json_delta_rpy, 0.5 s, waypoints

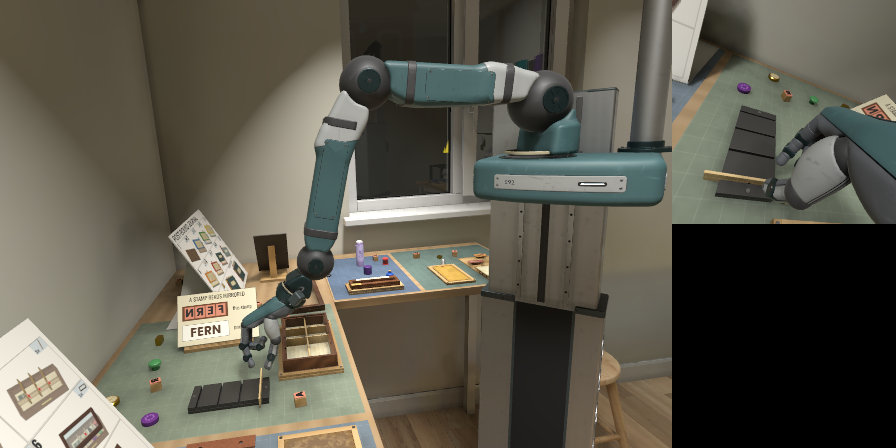R 456 -426 57, 23 10 -97, 37 -93 -1, 10, tips 15 29 124, 15 65 125, 6 44 75. Base. Camera 958 165 503, -78 -59 -21, -59 81 -5

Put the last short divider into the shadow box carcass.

{"arm": {"position": {"x": -1.5, "y": -1.5, "z": -28.1}, "rotation": {"roll": -0.7, "pitch": -0.1, "yaw": -0.1}, "thumb": {"thumb_x": 0.1, "thumb_y": 0.1, "thumb_z": 0.1}, "index": {"index_x": -0.2, "index_y": -0.7, "index_z": -0.1}, "middle": {"middle_x": -0.1, "middle_y": 0.1, "middle_z": 0.2}}}
